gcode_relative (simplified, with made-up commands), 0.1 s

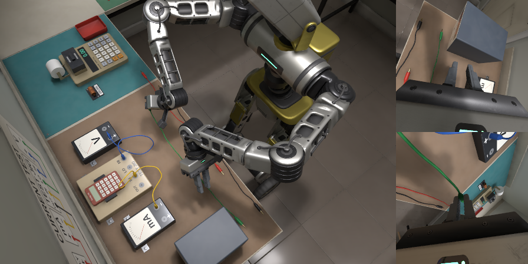R 455 -234 142, 25 -60 -76, 83 -27 48, 11. L 490 162 191, 19 58 -79, 96 7 28, 22. Base. Camera 703 400 1182, -28 -37 -89, -81 59 1

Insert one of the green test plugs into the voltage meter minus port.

T1 G91 G1 X4.7 Y-4.0 Z1.6 A1.8 B-3.0 C-1.5 S0.0
T2 G91 G1 X3.2 Y-6.8 Z-0.6 A0.3 B3.7 C-1.4 S21.5
